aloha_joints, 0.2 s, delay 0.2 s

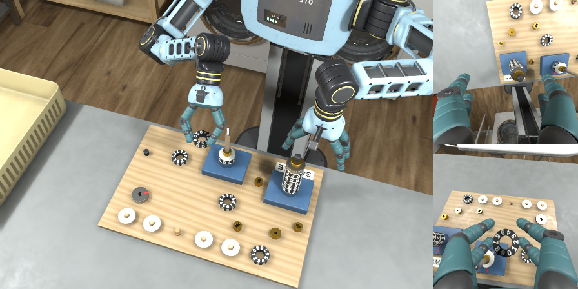R joints 45 26 -44 122 29 -98 132, 518 -70 206, 64 17 -75, 27 -96 0, 34, tips 19 -25 131, 19 25 131, -19 29 132, -19 -29 132. L joints 111 49 -96 101 -75 97 -38, 469 202 263, 0 0 -100, 0 -100 0, 112, tips 19 66 131, 19 -66 131, -19 -66 131, -19 66 131. Torso joints 731. Camera 1116 266 1111, -53 -26 -81, -44 90 0
[1.933, 0.849, -1.668, 1.754, -1.303, 1.699, -0.659, 1.00, 0.019, 0.066, 0.131, 0.019, -0.066, 0.131, -0.019, -0.066, 0.131, -0.019, 0.066, 0.131, 0.791, 0.459, -0.768, 2.135, 0.509, -1.703, 2.303, 0.31, 0.019, -0.025, 0.131, 0.019, 0.025, 0.131, -0.019, 0.029, 0.132, -0.019, -0.029, 0.132, 0.731]

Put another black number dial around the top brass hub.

[1.933, 0.848, -1.668, 1.754, -1.303, 1.699, -0.659, 1.00, 0.019, 0.066, 0.131, 0.019, -0.066, 0.131, -0.019, -0.066, 0.131, -0.019, 0.066, 0.131, 0.803, 0.392, -0.799, 2.266, 0.575, -1.791, 2.281, 0.31, 0.019, -0.026, 0.131, 0.019, 0.026, 0.131, -0.019, 0.015, 0.129, -0.019, -0.015, 0.129, 0.731]
